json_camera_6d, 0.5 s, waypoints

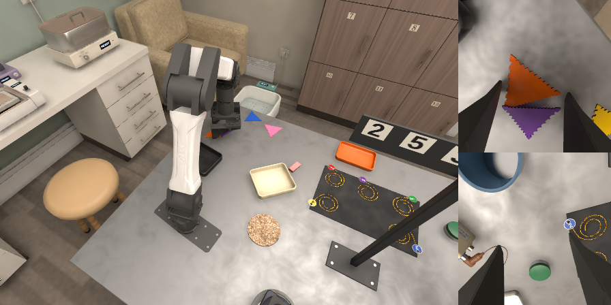R 514 226 479, -1 64 77, -84 -43 34, 75. L -56 -86 886, 1 63 78, -4 -78 63, 72. Camera 640, 0 -64 -77
{"right": {"position": [0.514, 0.226, 0.479], "rotation": [-0.546, 0.642, -0.537, -0.837, -0.428, 0.340], "gripper": 0.075}, "left": {"position": [-0.056, -0.086, 0.886], "rotation": [-0.999, 0.039, -0.020, -0.043, -0.775, 0.630], "gripper": 0.072}}

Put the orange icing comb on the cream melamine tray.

{"right": {"position": [0.514, 0.226, 0.479], "rotation": [-0.547, 0.642, -0.537, -0.837, -0.428, 0.340], "gripper": 0.075}, "left": {"position": [-0.056, -0.085, 0.885], "rotation": [-0.999, 0.037, -0.021, -0.042, -0.774, 0.632], "gripper": 0.063}}
